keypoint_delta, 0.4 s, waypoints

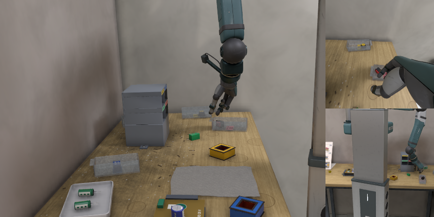R 162 311 1158, -50 87 2, 60 33 73, 16, tips 15 25 124, 15 69 125, 7 44 74. Base. Camera 386, -1 24 97, 100 6 0

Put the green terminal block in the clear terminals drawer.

R454490492552524472528512478t500500500i500500500m500500500 B500500500
